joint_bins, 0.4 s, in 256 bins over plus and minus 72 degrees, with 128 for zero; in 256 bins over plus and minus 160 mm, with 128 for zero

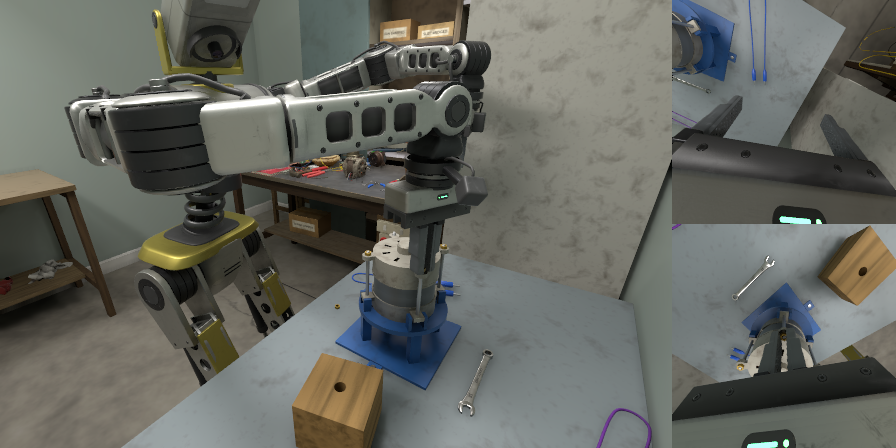R joints 92 25 -88 77 -89 93 89, 521 -118 189, 0 0 -100, -60 -80 0, 9. L joints 115 33 -111 79 -69 87 -139, 518 194 259, 0 0 -100, 0 100 0, 110. Torso joints 417. Base. Camera 592 -541 426, -41 83 -39, 90 43 -2

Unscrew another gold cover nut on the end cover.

127 128 129 128 127 129 39 0 128 128 128 128 128 128 128 255 128 128 128 128
